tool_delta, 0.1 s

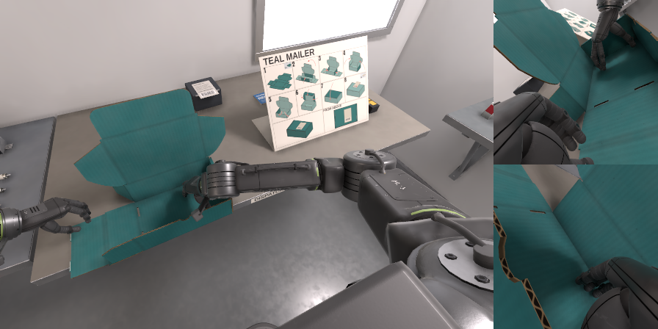R -137 556 342, -2 100 2, -78 -3 62, 81, tips 12 -11 102, 18 89 104, 3 91 105, -11 90 103, -23 88 86. L -408 520 260, 24 96 14, -60 27 -75, 16, tips 12 -26 104, 17 -53 105, 3 -54 105, -10 -52 102, -24 -54 92. Base. Camera 568, 0 75 66, 100 0 0

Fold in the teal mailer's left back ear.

R499500510501500501493t505505501i500500500m498496501r500500500l500500500 L475484502509503506493t500496500i500504500m500505500r500502500l500503500 B500500500
